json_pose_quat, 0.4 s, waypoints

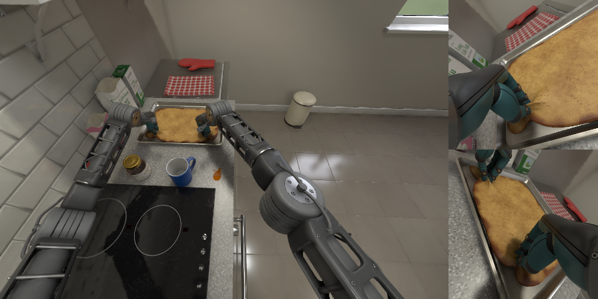R 718 119 929, 0 0 -100, 77 64 0, 0, tips 13 34 123, 21 45 124, 4 46 124, -13 47 122. L 726 353 930, 0 -1 -100, -99 -15 0, 0, tips 15 -35 123, 21 -48 125, 4 -46 125, -13 -46 122. Base. Camera 233 3 1490, 58 3 -81, 5 -100 0
{"right": {"position": [0.718, 0.119, 0.929], "rotation": [0.002, -0.427, -0.904, 0.001], "gripper": 0.000, "thumb": [0.013, 0.034, 0.123], "index": [0.021, 0.045, 0.124], "middle": [0.004, 0.046, 0.124], "ring": [-0.013, 0.047, 0.122]}, "left": {"position": [0.726, 0.353, 0.930], "rotation": [0.004, 0.759, -0.651, 0.005], "gripper": 0.000, "thumb": [0.015, -0.035, 0.123], "index": [0.021, -0.048, 0.125], "middle": [0.004, -0.046, 0.125], "ring": [-0.013, -0.046, 0.122]}, "base": [0.000, 0.000, 0.000]}

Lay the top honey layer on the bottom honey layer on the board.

{"right": {"position": [0.719, 0.118, 0.971], "rotation": [0.004, -0.426, -0.905, 0.003], "thumb": [0.020, 0.073, 0.102], "index": [0.018, 0.022, 0.110], "middle": [0.005, 0.034, 0.117], "ring": [-0.013, 0.048, 0.122]}, "left": {"position": [0.727, 0.349, 0.972], "rotation": [0.005, 0.759, -0.651, 0.005], "thumb": [0.021, -0.074, 0.102], "index": [0.017, -0.023, 0.110], "middle": [0.005, -0.034, 0.118]}}
